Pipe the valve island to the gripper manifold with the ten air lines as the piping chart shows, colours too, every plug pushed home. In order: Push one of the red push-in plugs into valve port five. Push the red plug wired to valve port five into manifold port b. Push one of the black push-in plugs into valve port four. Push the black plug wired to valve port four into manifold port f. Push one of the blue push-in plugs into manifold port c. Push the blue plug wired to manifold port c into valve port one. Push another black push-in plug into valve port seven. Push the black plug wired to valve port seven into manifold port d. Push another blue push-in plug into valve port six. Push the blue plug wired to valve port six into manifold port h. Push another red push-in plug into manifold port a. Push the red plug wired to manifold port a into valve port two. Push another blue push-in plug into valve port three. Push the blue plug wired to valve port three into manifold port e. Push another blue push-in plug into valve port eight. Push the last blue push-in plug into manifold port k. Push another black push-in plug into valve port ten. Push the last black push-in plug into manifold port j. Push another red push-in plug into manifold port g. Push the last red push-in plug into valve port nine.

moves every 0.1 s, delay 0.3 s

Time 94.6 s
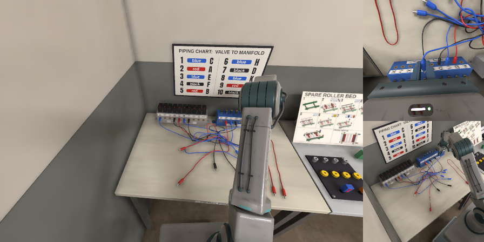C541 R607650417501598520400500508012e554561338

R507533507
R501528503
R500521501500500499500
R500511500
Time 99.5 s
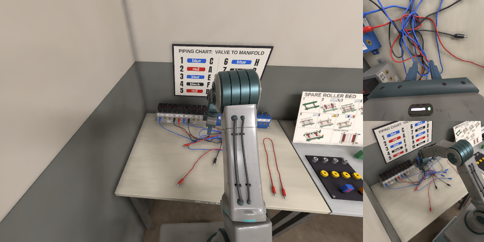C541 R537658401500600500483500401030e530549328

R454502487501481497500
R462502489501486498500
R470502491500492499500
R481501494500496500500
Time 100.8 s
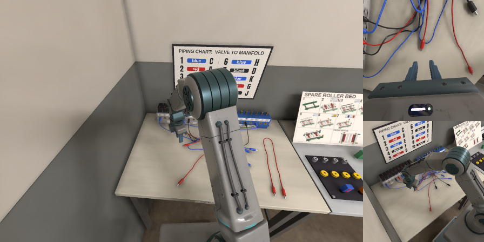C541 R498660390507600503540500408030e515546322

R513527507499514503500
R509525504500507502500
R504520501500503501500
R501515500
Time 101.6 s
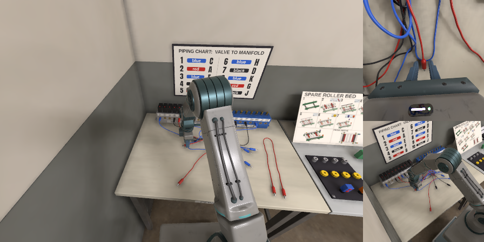C541 R509678395501600500510499400026e518556333

hold
hold
hold
R494488499500503500500
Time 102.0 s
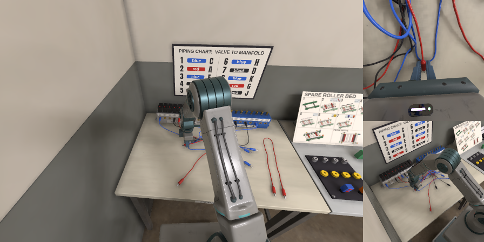C541 R509679395501600500510499400012e518557334

R487477499500509500500
R487476499500521500500
R491482499500533501500
R495486500501539501500
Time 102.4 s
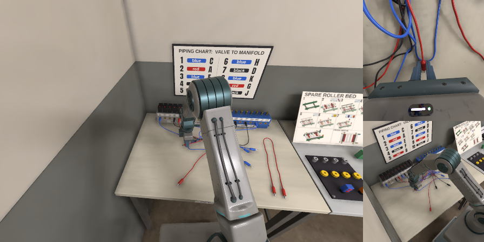C541 R508677395501600500508499400012e517556333

R496487500500540501500
R497488501500540501500e486497491
R499488502500540501500e485498491
R501488502501540501500
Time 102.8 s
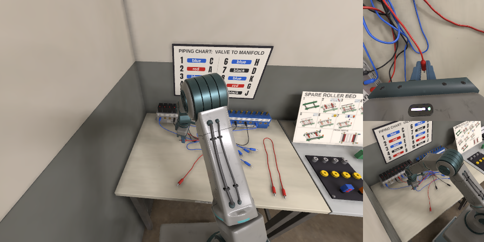C541 R504668394500600500465500406012e513552328

R503489502501540500500
R505490502500540500500
R506491503501540500500
R508492504501540500500
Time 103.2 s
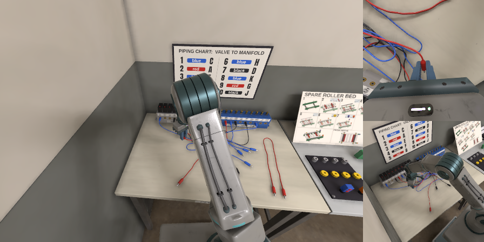C541 R503663395499600501418500443012e507551324

R510493504501540500500
R512493505501540500500
R515493507502537499500
R528492512503527498500e497504503
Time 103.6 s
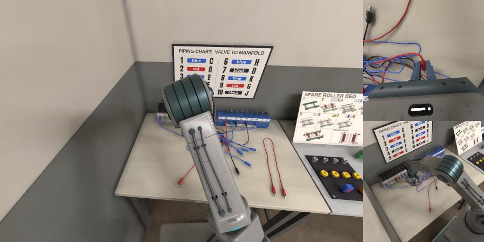C541 R506659397500600503400500501012e503551322

R542491517504515498500e506503508
R553492522505506498500
R556494525506500497500
R556496526506495496500
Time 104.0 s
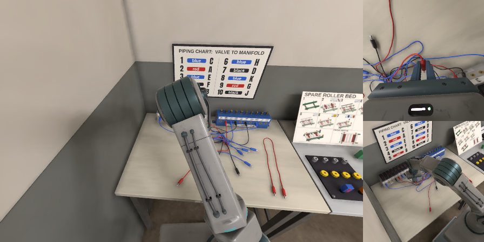C541 R514656400504600505414500551012e501552322

R555497528506489496500
R554500530506480497500
R551503531506473498500
R544511529505473498500
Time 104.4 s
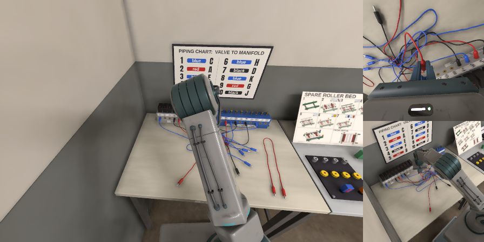C541 R537653410508599513415500553012e510554328

R534520526504478499500
R518529518503487500500e521520518
R506532509502495500500
R498528503
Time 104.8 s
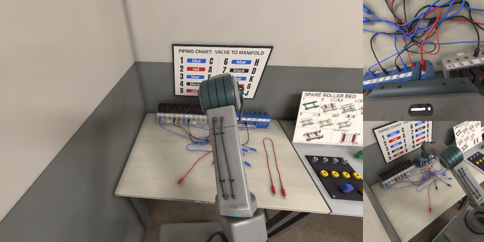C541 R559655423505597523402500520012e527558337

R499521501
R500512500
hold
hold
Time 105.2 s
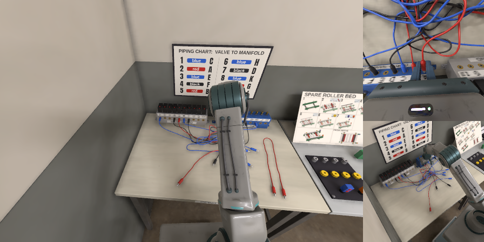C541 R564668428502597526400500509012e533565343

hold
hold
hold
hold
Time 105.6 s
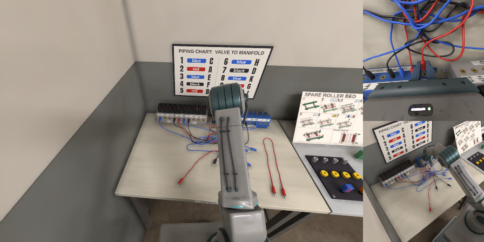C541 R564671428502597526400500509012e534567344

R501499506
R501499512
R501501512
R501500511
R501500511
R501500511
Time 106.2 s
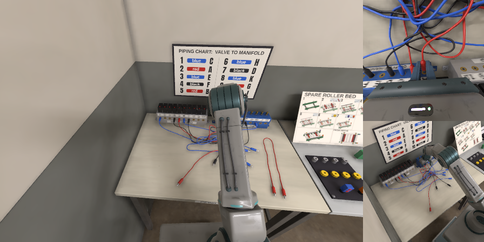C541 R564670431502597526400500509012e534569346

R501501511
hold
R500501503
R500501499
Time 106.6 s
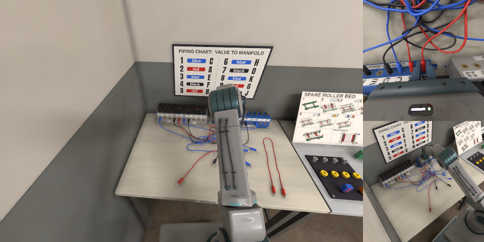C541 R565670434502597525400500509012e534572348

R500500498
hold
hold
R500500499500500500510
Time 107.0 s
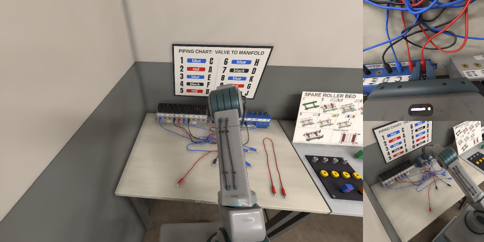C541 R565670434502597526400500509012e534571347

R500500499500500500509
hold
hold
R497493496500499500500
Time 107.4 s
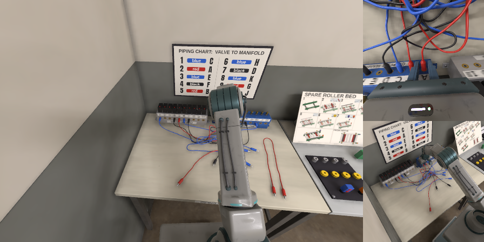C541 R565670433502597526400500509022e534570347

R493480489
R485473478500492500508
R476475465499480500500
R470482457499471500500
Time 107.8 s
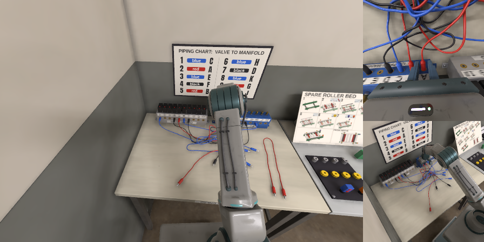C541 R564668432502597526400500508021e534569346

R468488455499467500500
R468493456499466500500e505474472
R470497459498466500500e505480476
R471499461498465499500e507484480
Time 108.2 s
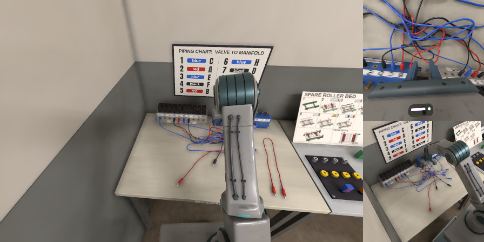C541 R553659417494597525403500476030e534554334

R474500462499465499500e507486482
R474500462499466500500
R474501463499466500500
R476502464499466499500
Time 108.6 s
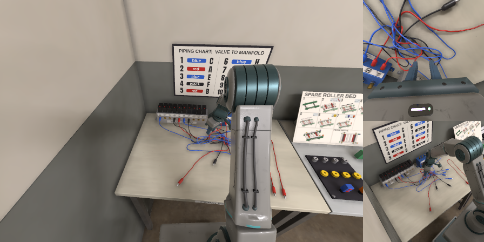C541 R540657399484597518428501431030e536544323

R476502464499466499500
R476502463499466499500
R476503463499466499500
R475503462500466500500
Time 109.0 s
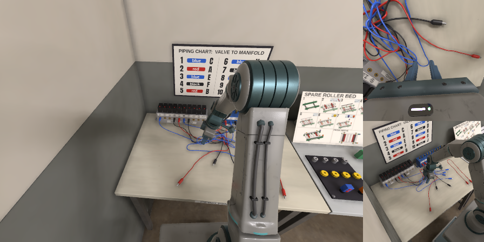C541 R529658383479597507472500404030e538539316

R474504461500466500500
R474505459500466499500
R472507458500467499500
R473508459500471499500
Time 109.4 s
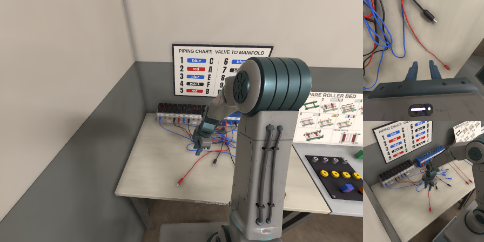C541 R518659366479598495523500403030e538536311

R476508463500475500500
R480507469500482500500
R484506475500489500500
R489504484500495500500
